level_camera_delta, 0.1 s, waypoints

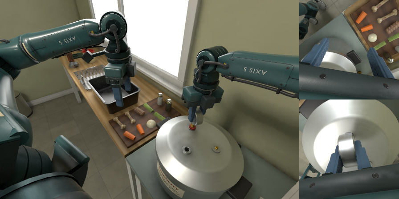R 161 345 343, 0 100 0, 98 0 21, 24. L -86 271 375, 0 100 1, 16 -1 99, 78. Base. Head 35 38. Camera 1420, 0 61 79, 100 0 0

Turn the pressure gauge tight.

R500500501500552500492 L500500500500500500500 B500500500 E497498
